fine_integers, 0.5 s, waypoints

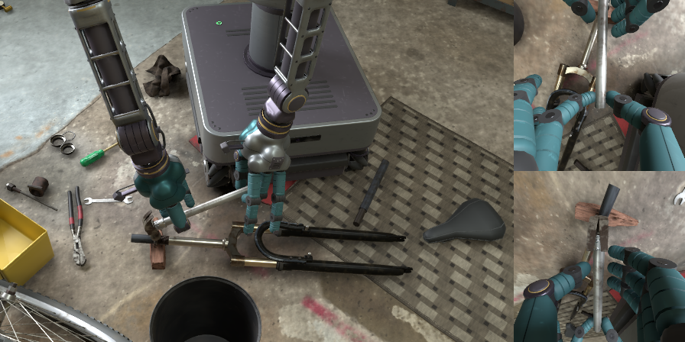R 474 -363 153, -4 24 -97, -98 -18 0, 34, tips 0 -33 232, 37 29 234, 0 29 235, -37 29 235. L 451 -180 193, 4 -25 -97, -98 -17 0, 15, tips 0 25 231, 37 -125 232, 0 -17 234, -37 -133 229. Camera 1372 -420 1402, -62 18 -76, 20 98 7
47405,-36287,15300,-22792,19079,2784,3378,0,-3278,23191,3685,2943,23436,0,2930,23453,-3685,2927,23455,45058,-17998,19337,22685,-19054,2924,1458,0,2548,23113,3685,-12521,23224,0,-1740,23393,-3685,-13291,22936

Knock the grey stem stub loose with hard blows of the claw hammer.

47509,-36193,15321,-22851,19061,2829,2367,0,-2777,23191,3685,2443,23436,0,2431,23453,-3685,2428,23455,45099,-18006,19447,22620,-19126,2973,19,0,779,22373,3685,-12510,23233,0,906,22162,-3685,-13256,22956
